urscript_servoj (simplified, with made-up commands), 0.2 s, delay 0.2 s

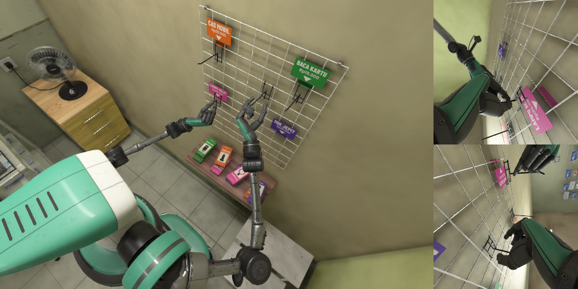R joints 57 45 -43 104 44 4 -88, 600 -107 553, 79 5 62, -6 100 -1, 23, tips 15 20 124, 15 73 125, 6 43 74, -10 40 66, -21 39 60. L joints 27 29 -28 111 -7 4 -66, 573 84 431, 79 3 62, -5 100 1, 0, tips 15 -39 124, 16 -53 126, 6 -45 64, -10 -42 58, -22 -41 52. Torso joints 375. Base. Camera 101 -342 1131, 40 34 -85, 66 -75 1
right: servoj([1.0012, 0.7876, -0.7443, 1.8196, 0.7703, 0.0735, -1.5327])
right: rq_move(194)
right: set_thumb([0.015, 0.020, 0.124])
right: set_index([0.015, 0.073, 0.125])
right: set_middle([0.006, 0.043, 0.074])
right: set_ring([-0.010, 0.040, 0.066])
right: set_little([-0.021, 0.039, 0.060])
left: servoj([0.4785, 0.5127, -0.4816, 1.9287, -0.1153, 0.0661, -1.1502])
left: rq_move(255)
left: set_thumb([0.015, -0.039, 0.124])
left: set_index([0.016, -0.053, 0.126])
left: set_middle([0.006, -0.045, 0.064])
left: set_ring([-0.010, -0.042, 0.058])
left: set_little([-0.022, -0.041, 0.052])
set_torso([0.375])
set_base([0.000, 0.000, 0.0000])

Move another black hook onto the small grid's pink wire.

right: servoj([1.0065, 0.7907, -0.7487, 1.8180, 0.7704, 0.0750, -1.5285])
right: rq_move(195)
right: set_middle([0.006, 0.043, 0.073])
right: set_ring([-0.010, 0.040, 0.065])
left: servoj([0.3655, 0.5046, -0.4222, 1.8395, -0.1337, 0.2359, -1.1688])
left: set_thumb([0.016, -0.047, 0.122])
left: set_index([0.017, -0.046, 0.123])
left: set_middle([0.006, -0.044, 0.065])
left: set_little([-0.021, -0.040, 0.053])
set_base([0.000, 0.000, 0.0003])
